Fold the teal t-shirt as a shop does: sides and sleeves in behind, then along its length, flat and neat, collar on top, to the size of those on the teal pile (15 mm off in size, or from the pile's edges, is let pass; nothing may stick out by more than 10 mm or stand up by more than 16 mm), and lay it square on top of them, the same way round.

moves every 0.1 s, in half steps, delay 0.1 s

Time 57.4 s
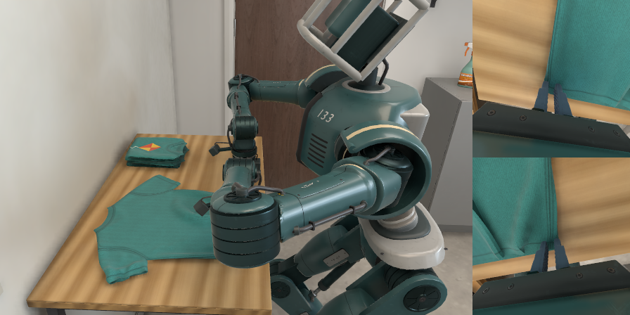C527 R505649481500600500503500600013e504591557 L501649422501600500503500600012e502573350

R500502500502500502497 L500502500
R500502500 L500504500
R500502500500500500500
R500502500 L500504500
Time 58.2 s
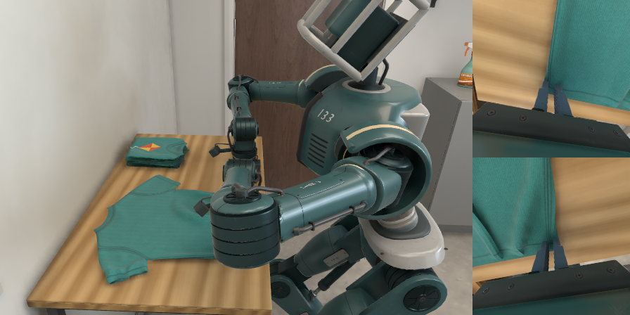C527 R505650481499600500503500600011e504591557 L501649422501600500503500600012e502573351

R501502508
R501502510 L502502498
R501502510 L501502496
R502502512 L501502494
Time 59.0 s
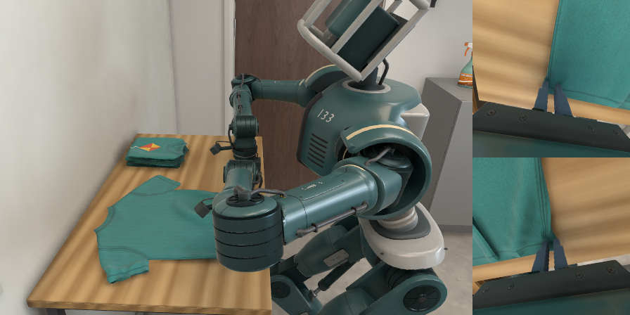C527 R505650485499600500503500600010e507591561 L501649421500600500504500600012e503574349

R504502514 L503502494
R504502514 L501502494
R502502512 L501502494
R502502512
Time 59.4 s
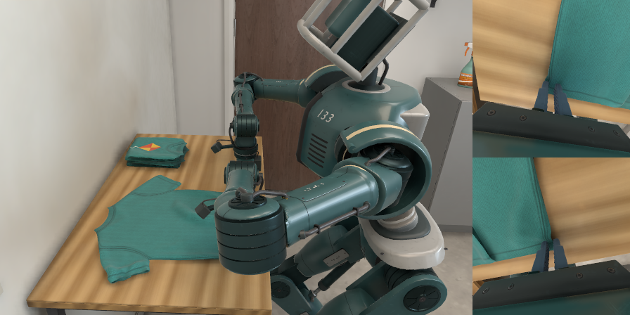C527 R505650488500600500503500600011e509591563 L502649420500600501504499600012e504574348

R502502512 L501502494
R501502510
R501502508 L501502496
R501502508 L501502496
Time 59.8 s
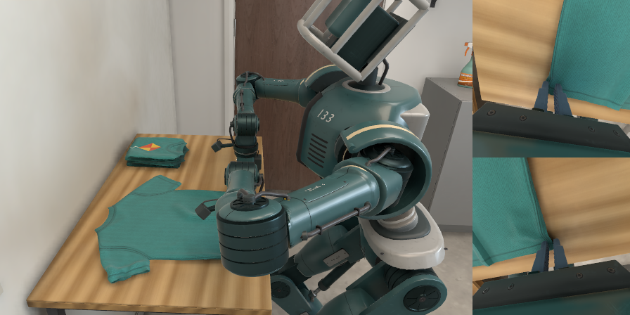C527 R506650489500600500503500600011e510591565 L502649420500600501504499600012e504574348

hold
hold
hold
R500498502502502500500 L502498500
R500494500 L502494500498500500500
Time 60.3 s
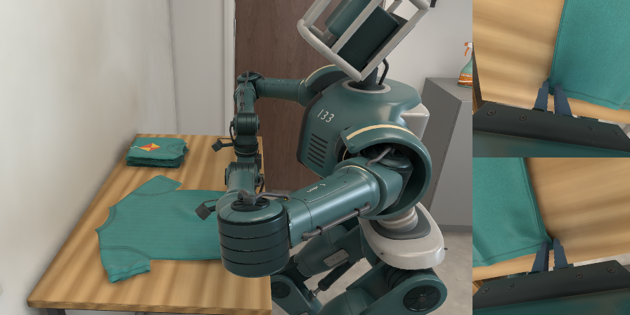C527 R506649490500600500504500600011e511590566 L502649420500600501504499600012e504574347

R500486500502500500500 L500486500
R500478498 L500478500
R498470498 L500470500
R500464498500500500503 L498466500500498500500
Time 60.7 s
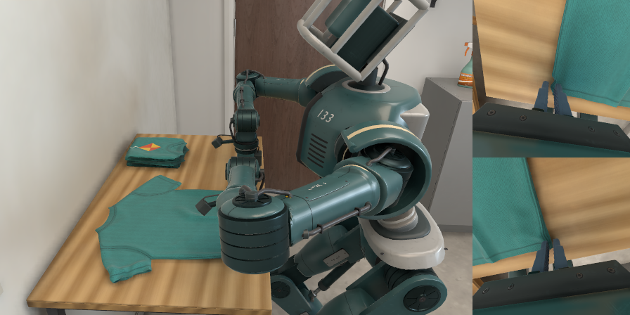C527 R506645490500600501504499600010e510588565 L502644420500600500504500600012e505571347

R498470488 L486472498500496500500
R496478472 L475482495500494500500
R495482462 L465486494500492500500
R496480456500500500505 L461484493500492500503
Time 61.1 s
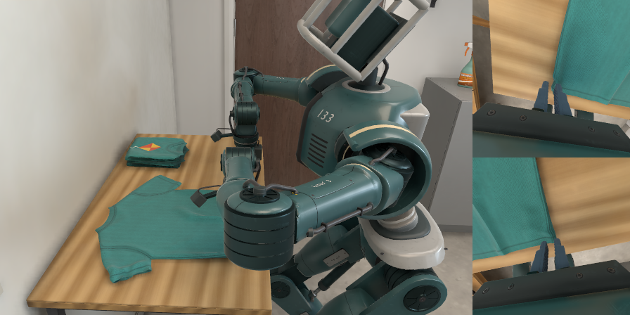C527 R505640485500600501504499600013e506586560 L498640419500600500500500600012e506569346

R498484452 L457484491500490500500
R495490446 L452484490500488500503
R497496442 L448486491500488500500
R496498438 L444488491498488502500
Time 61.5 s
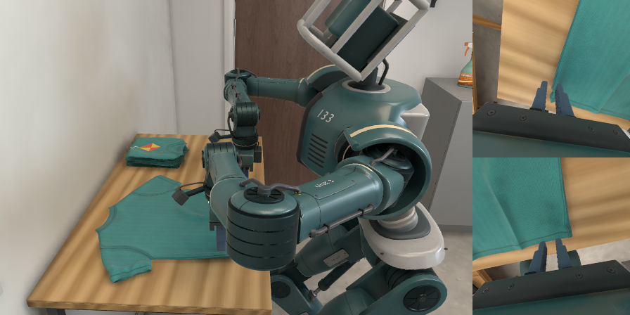C527 R505637474500600501504499600018e498585549 L488636417500600500492500600017e507569346

R496500434 L442494489498488502500
R495500430500500500503 L440496488500486500503e497496504
R496502426e474496425 L437500484500484500500e497496504
R496502424 L435500482500484500500e493498509
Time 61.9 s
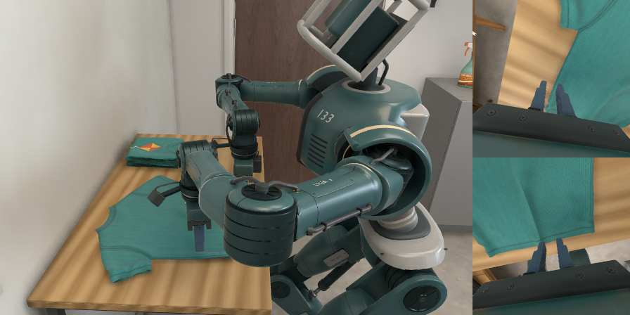C527 R504638460500600501504499600021e492585534 L475635414500600500482500598020e506568347

R496502426 L435502482500484500500
R496502426 L433502482500482502500
R497502428 L435502484500482502500
R497502430 L437502484500484502503
